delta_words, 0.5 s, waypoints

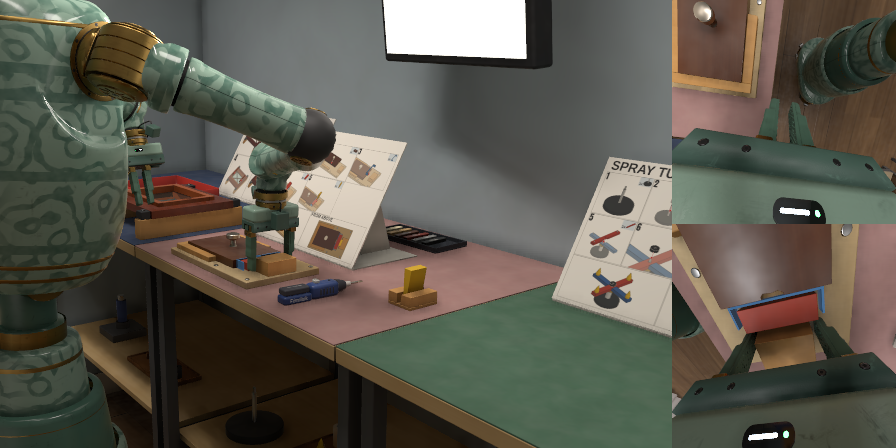R -133 455 1587, -2 100 0, 79 2 62, 79. L -421 351 1718, 22 93 -31, -83 1 -56, 15. Base. Camera 486, 0 23 97, 100 -1 0

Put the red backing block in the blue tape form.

R left 3 down 1 away 4 tipaway 1 L right 0 B500500500
